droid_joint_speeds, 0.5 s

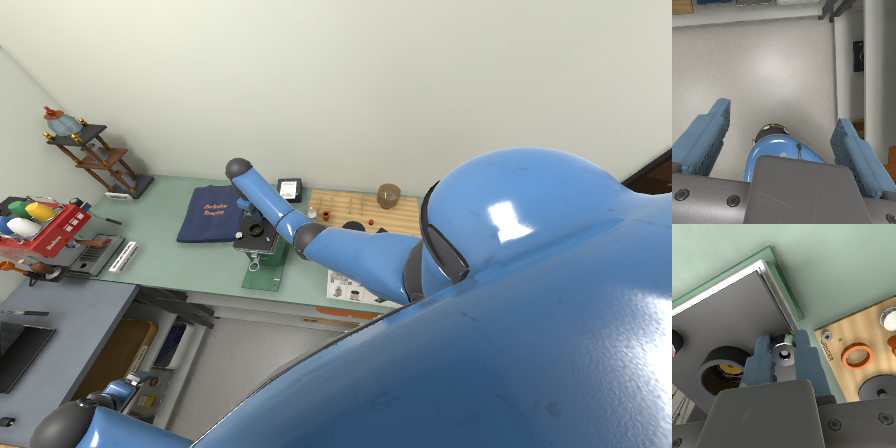R joints -8 43 61 0 -104 -21, 666 -134 1024, 0 0 -100, 49 -87 0, 21. L joints 30 -11 129 0 -98 0, 377 387 991, 29 18 -94, 50 -86 -1, 94. Torso joints 786. Base. Head -38 55. Camera 88 -45 1701, 45 -35 -82, -62 -79 0

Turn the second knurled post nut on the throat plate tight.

[0.00, 0.00, 0.00, 0.00, 0.00, 1.96, 0.87, 0.00, 0.00, 0.00, 0.00, 0.00, 0.00, 0.00, 0.000, 0.000, 0.000, 0.000, 0.00, 0.00]
